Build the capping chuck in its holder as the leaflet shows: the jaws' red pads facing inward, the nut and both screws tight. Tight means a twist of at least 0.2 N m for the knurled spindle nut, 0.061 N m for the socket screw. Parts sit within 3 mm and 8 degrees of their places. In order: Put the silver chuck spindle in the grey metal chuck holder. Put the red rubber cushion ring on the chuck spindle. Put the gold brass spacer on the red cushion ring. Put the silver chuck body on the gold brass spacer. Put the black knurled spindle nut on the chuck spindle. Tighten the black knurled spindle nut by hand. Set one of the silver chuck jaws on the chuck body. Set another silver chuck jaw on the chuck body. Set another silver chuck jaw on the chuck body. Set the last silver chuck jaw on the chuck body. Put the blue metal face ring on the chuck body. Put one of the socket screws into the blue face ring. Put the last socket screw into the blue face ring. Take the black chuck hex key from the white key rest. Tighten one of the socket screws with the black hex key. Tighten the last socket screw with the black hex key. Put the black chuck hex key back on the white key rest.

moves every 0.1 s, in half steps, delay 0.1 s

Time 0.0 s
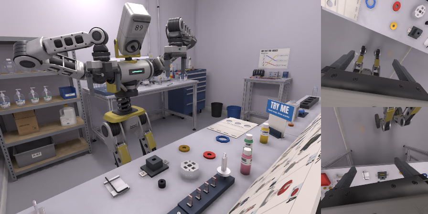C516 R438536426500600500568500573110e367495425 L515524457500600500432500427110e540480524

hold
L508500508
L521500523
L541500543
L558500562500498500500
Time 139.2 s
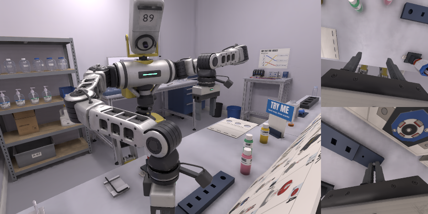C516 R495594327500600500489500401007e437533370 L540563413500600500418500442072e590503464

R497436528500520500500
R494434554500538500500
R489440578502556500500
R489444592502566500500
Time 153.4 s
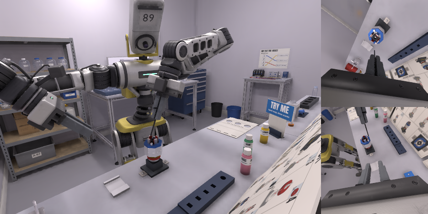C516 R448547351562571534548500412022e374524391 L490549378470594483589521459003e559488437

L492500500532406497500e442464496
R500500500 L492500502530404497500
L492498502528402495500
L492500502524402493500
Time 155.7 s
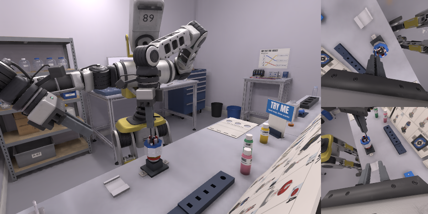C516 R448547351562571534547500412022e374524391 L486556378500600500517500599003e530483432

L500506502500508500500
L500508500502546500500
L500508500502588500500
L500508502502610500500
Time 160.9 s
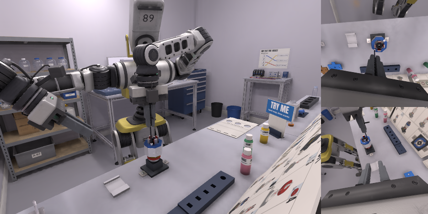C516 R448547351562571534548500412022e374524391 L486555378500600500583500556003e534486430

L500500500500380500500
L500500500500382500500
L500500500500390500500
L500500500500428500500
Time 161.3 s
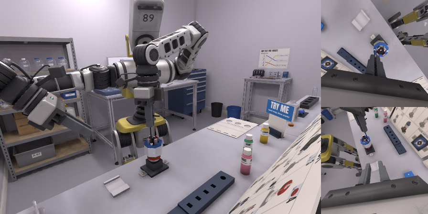C516 R448547351562571534548500412022e374524391 L486555378500600500519500598003e531482432

L502500500500468500500
hold
hold
hold
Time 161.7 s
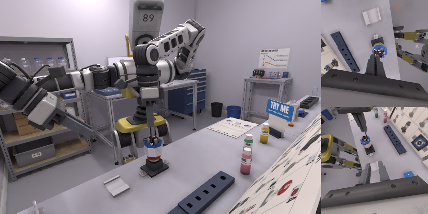C516 R448547351562571534548500412022e374524391 L486555378500600500485500599003e529481433

L500504500
L502508500
L502510500
L500508500
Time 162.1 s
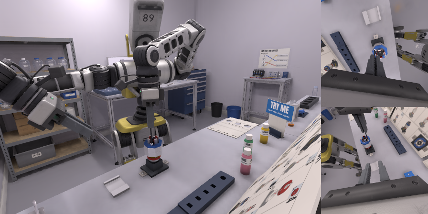C516 R448547351562571534547500412022e374524391 L486556378500600500485500599003e529481433

L498506500500498500500
L498506502500508500500
L500508502502550500500
L500508502502594500500
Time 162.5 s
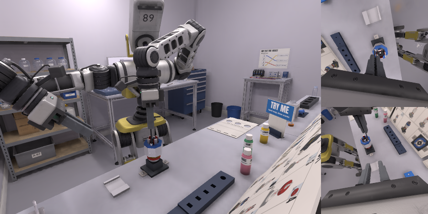C516 R448547352562571534547500412022e374524391 L486556378500600499500501600003e530482432

L500508502502616500500
L500508502502620500500
L500508502502620500500
L500508502502622500500
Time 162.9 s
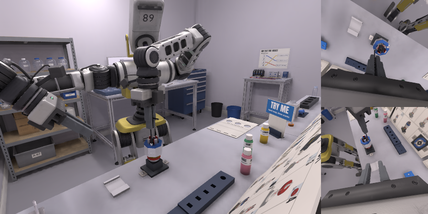C516 R448547352562571534547500412022e374524391 L486556378500600499576501565003e535487430

L500508502502622498500
L500508502502620498500
L500508502502620500500
L502508502502622500500
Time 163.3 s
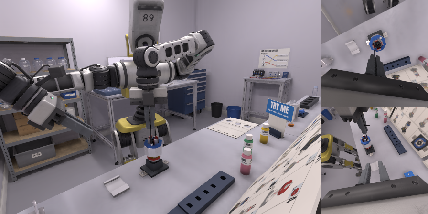C516 R448547352562571534547500412022e374524391 L486556378500600499598500481003e538492428

L502508502502622498500
L502508502500620498500
L502508502500620498500
L502508502502622498500
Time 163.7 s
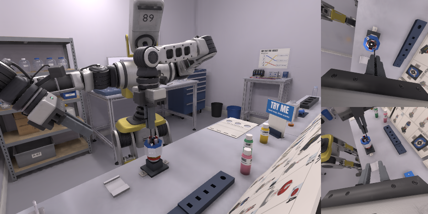C516 R448547352562571534547500412022e374524391 L486557378500600499557499418003e539496427

L502508500502622498500e502516496
L502508500502620498500
L502508500500620498500
L502508500500620500500
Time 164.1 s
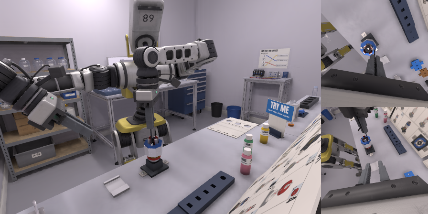C516 R448547352562571534547500412022e374524391 L486557378500600499461499408003e540500425

L502508500500622500500
L500508500502622500500
L500508500500620498500
L500508500500620500500
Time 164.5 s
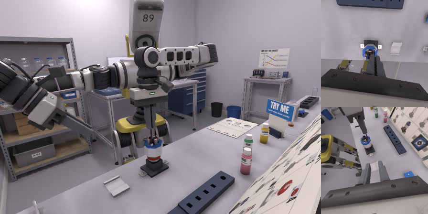C516 R448547352562571534547500412022e374524391 L486557378500600499404500473003e541503425

L500508500500622500500
L500508500502614500500
L500508500502572500500
hold
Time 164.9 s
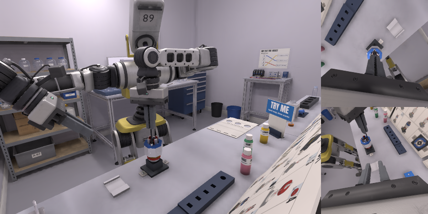C516 R448547352562571534547500412022e374524391 L486557378500600500411500546003e541506424

hold
hold
L500500500500492500500
L500494500500480500500
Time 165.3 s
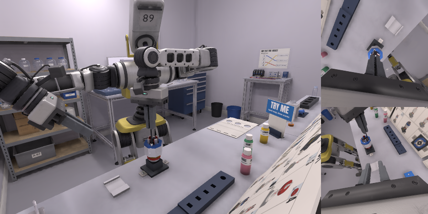C516 R448547352562571534547500412022e374524391 L486557378500600500411500545003e541506424

L500492500500448500500
L500492500500416500500e498482504
L498496500500396500500e496480504
L498498500500386500500
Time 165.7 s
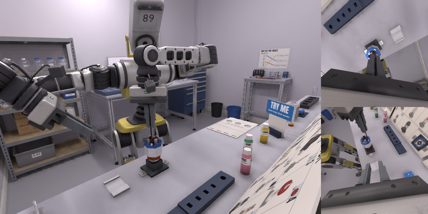C516 R448547352562571534547500412022e374524391 L486555378500600500400500491003e541503425

L500500500500382502500
L502500500500382502500
L500498500500382500500
L498498500500380500500
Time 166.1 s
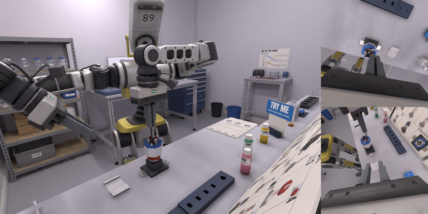C516 R448547352562571534548500412022e374524391 L486555378500600500444500417003e540500425

L500500500500380500500
L502500500500382500500e496480506
L500500500500382500500
L498500500500380500500
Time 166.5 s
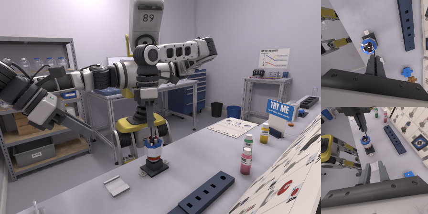C516 R448547352562571534547500412022e374524391 L486555378500600500529500404003e539496426

L500500500500380500500
L500500500500380500500
L500500500500382500500
L500500500500382500500e490474510
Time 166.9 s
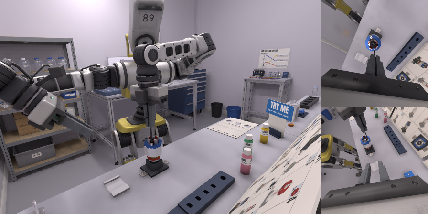C516 R448547352562571534547500412022e374524391 L486555378500600500593500463003e538493427

L500500500500380500500
L500500500500380500500
L500500500500382500500
L500500500500382500500
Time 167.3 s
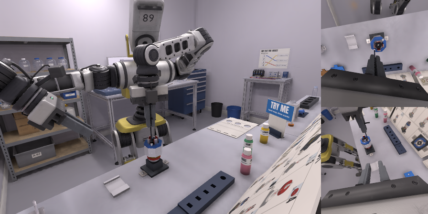C516 R448547351562571534547500412022e374524391 L486555378500600500587500549003e535488429

L500498500500380500500
L500498500500380500500
L500500502500382500500
L500500500500390500500
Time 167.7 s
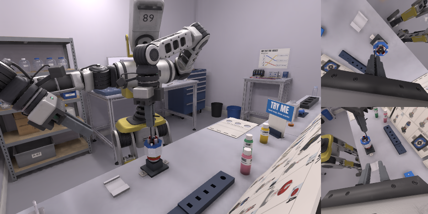C516 R448547351562571534548500412022e374524391 L486555378500600500516500599003e531483432

L500500500500428500500
L500500500500468500500
hold
hold
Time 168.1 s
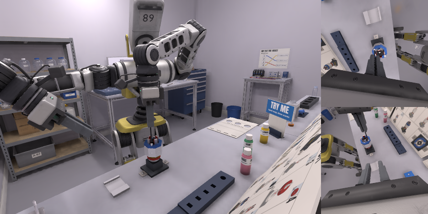C516 R448547351562571534547500412022e374524391 L486555378500600500482500598003e530481432

hold
L502504500500510500500
L502508498500520500500
L500510498500516500500
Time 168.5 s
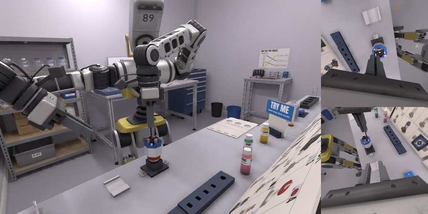C516 R448547352562571534547500412022e374524391 L486556378500600500490500599003e530482432

L498508500
L498506500
L500506500500508500500
L502504500500550500500
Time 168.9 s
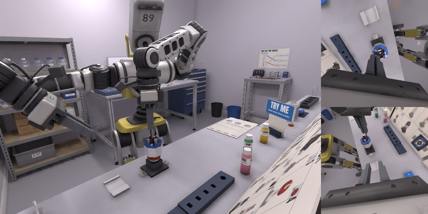C516 R448547352562571534547500412022e374524391 L486557378500600500494500600003e530483431

L500502500500592500500e514514492
L500502500500612500500
L500502500500618500500
L500502500500618500500
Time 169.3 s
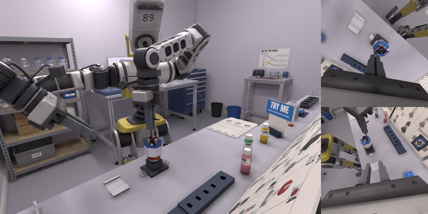C516 R448547352562571534547500412022e374524391 L486557378500600500566500575003e534487430

L500502498500618500500
L500502500500618500500
L500502500500618500500
L500502500500618500500
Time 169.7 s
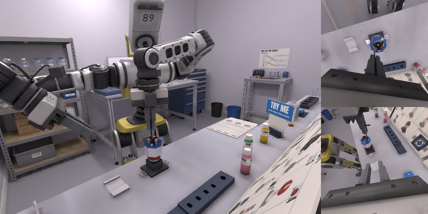C516 R448547352562571534547500412022e374524391 L486557378500600500600500497003e537492428

L500502500500618500500
L500502500500618500500e508516496
L500502500500618500500
L500502500500618500500
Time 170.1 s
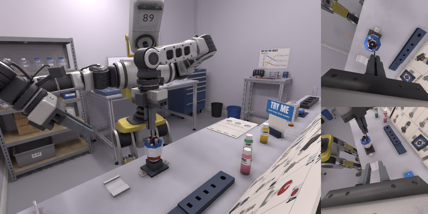C516 R448547352562571534547500412022e374524391 L486557378500600500569500428003e539495427

L500502500500616500500
L500502500500616500500
L500502500500618500500
L500502500500618500500
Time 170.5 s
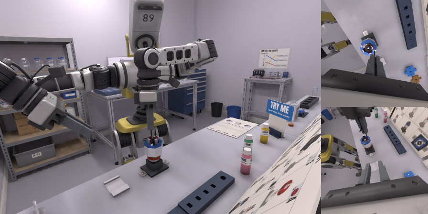C516 R448547352562571534547500412022e374524391 L486557378500600500478500402003e540500425

L500502500500618498500
L500502500500618500500
L500502500500618500500
L500502500500618500500e500506498
